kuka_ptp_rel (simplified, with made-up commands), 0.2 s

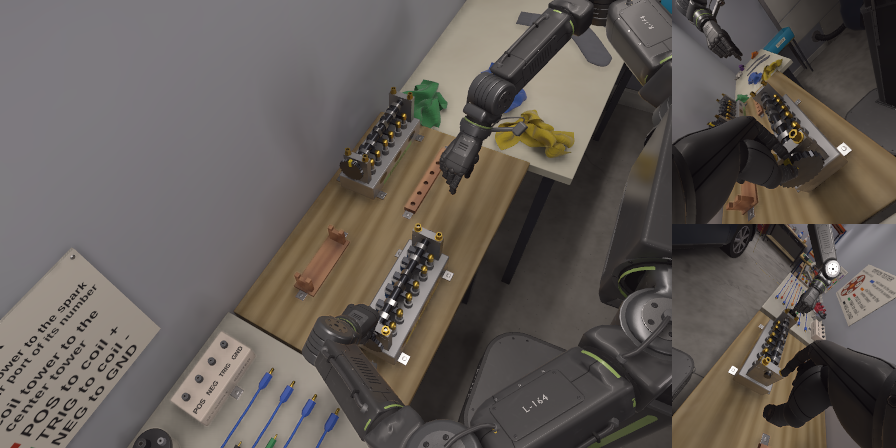R joints 104 55 -119 123 96 -37 -15, 413 -114 244, -1 -3 -100, 24 97 -3, 26, tips 13 13 104, 13 66 105, 5 37 62, -9 34 55, -18 33 50. L joints 83 61 -109 90 127 -54 -85, 467 258 153, 0 0 -100, 7 100 0, 0, tips 13 -31 105, 15 -47 106, 5 -38 54, -9 -35 49, -18 -34 44. Torso joints 865. Base. Camera 274 560 1108, 33 -45 -83, -88 -46 -10

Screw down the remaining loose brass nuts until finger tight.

L: GRIP(2.4)
L: SET_thumb({thumb_x -0.2, thumb_y 8.8, thumb_z 2.0})
L: SET_index({index_x -0.7, index_y -8.4, index_z 2.3})
